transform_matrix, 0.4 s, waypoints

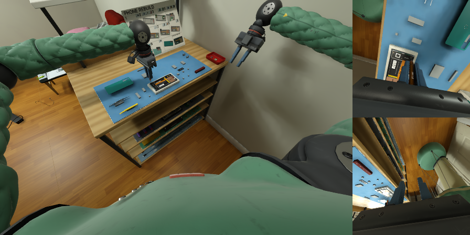R 615 -455 157, -21 45 -87, -91 -41 1, 34. L 713 -9 84, -1 0 -100, 87 49 -1, 12. Base. Camera 131 -21 508, 54 -13 -83, -24 -97 0
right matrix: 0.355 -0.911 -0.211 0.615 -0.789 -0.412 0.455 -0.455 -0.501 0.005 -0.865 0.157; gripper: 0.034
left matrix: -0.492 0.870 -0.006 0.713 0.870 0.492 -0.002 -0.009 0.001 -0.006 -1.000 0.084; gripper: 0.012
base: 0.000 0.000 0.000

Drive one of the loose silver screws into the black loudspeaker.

right matrix: 0.355 -0.911 -0.210 0.614 -0.789 -0.412 0.455 -0.455 -0.501 0.004 -0.865 0.157
left matrix: -0.981 0.192 -0.002 0.712 0.192 0.981 0.004 -0.009 0.003 0.004 -1.000 0.085; gripper: 0.000
